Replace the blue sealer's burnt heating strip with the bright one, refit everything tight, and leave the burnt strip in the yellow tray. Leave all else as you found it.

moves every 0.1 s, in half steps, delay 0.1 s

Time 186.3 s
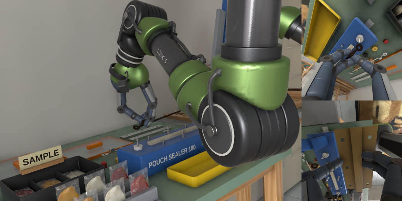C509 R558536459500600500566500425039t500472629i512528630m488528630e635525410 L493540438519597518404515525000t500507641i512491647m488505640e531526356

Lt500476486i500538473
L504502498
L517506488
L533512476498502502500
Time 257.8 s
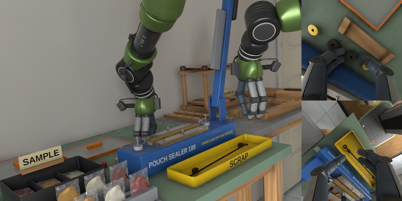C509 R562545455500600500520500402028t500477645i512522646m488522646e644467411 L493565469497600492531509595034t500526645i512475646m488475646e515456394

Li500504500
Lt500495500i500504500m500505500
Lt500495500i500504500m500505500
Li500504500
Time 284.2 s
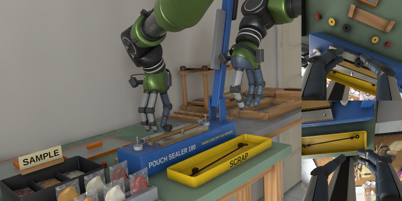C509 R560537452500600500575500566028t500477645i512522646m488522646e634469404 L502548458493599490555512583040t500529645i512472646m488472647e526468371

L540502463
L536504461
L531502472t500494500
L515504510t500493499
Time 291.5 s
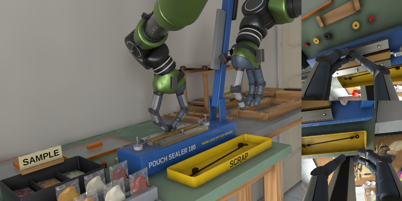C509 R560537452500600500575500566028t500477645i512522646m488522646e634468404 L508550459491600498596510526011t500515643i512486646m488488646e524465379

hold
hold
Lt500481491i500516493m500515493
Lt500501500i500501500m500501500
Lt500501500i500499500m500499500
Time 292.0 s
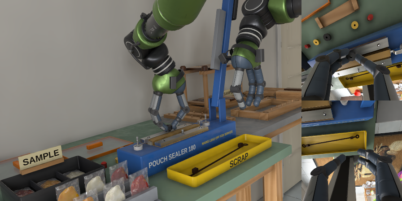C509 R560537452500600500575500566028t500477645i512522646m488522646e634468404 L508550459491600498597509524012t500516643i512485646m488488646e523465380

Lt500502500i500498500m500497500
Lt500502500i500497500m500496500
Lt500507500i500492500m500489500
Lt500509501i500491500m500488500
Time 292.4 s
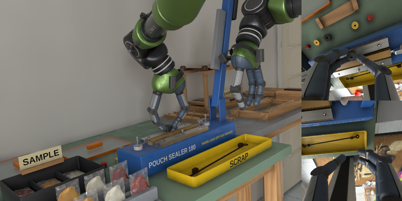C509 R560537451500600500575500566028t500477645i512522646m488522646e634469404 L508549460491600498597509524019t500520644i512483646m488484646e523465380

Li500493500m500491500
Lt500502501m500496500
hold
Lt500500501m500501500
L502502498
L502502498500476502500t500501501
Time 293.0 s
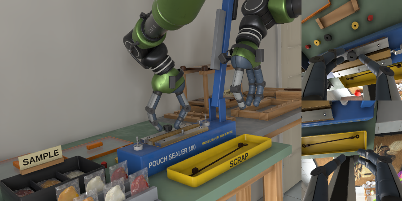C509 R560537451500600500575500566028t500477645i512522646m488522646e634468404 L508549460491600498597509523034t500526645i512475646m488474646e523465380

L500502500500432502500
L500504500500388502500
L498504500500358500500
L500504500502372500500
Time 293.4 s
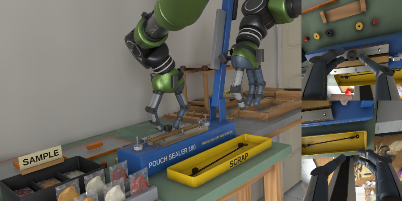C509 R560537451500600500575500566028t500477645i512522646m488522646e634468404 L508549460491599495588510547034t500526646i512475646m488475646e525466376

L500504502502412500500
hold
L500504502502482500500t500502500
hold
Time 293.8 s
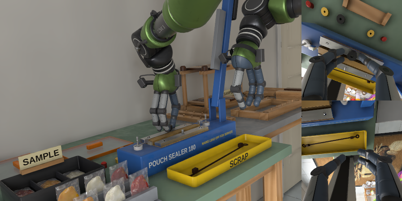C509 R560537451500600500575500566028t500477645i512522646m488522646e634469404 L508549460495600491550510586034t500525646i512475646m488475646e527468371

hold
hold
Lt500496500i500504500m500504500
hold
Lm500504500
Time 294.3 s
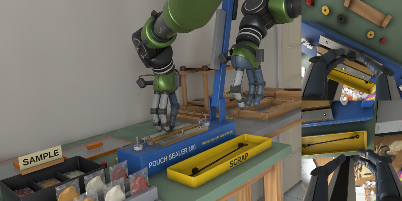C509 R560537451500600500575500566028t500477645i512522646m488522646e634469404 L508549460496600492548509587033t500526645i512475646m488476646e527468370

Lt500496500i500504500m500504500
Lt500496500i500504500m500504500
Lt500496500i500504500m500504500
Lt500496500i500504500m500504500
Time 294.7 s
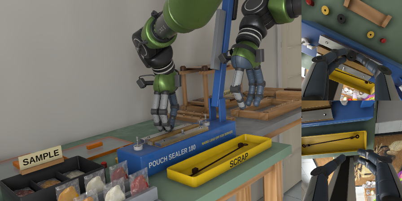C509 R560537452500600500575500566028t500477645i512522646m488522646e634469404 L508549460496600492548509587023t500520645i512480646m488481646e527468370

Lt500501500i500504500m500504500
Lt500501500i500504500m500504500
Li500504500m500505500
Lt500494498i500504499m500504499
Lt500478490i500515493m500515493
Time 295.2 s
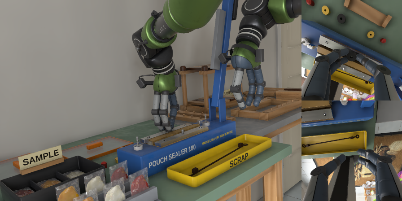C509 R560537451500600500575500566028t500477645i512522646m488522646e634469404 L508549460496600492548509587018t500520645i512485647m488486647e527468370

Lt500465480i500525487m500525486
Lt500463477i500528485m500528484
L502500498500524500500m500528485
L501500496500568500500t500466479
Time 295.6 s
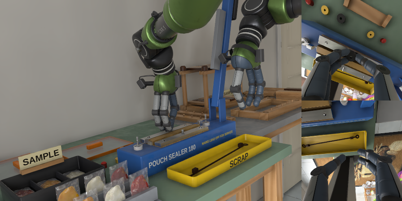C509 R560537452500600500575500566028t500477645i512522646m488522646e634469404 L508550460496600492548509587012t500516643i512487645m488487646e527468370

L501500496500612500500
L501500496500642500500
L501498496500630500500
L501498496502588498500
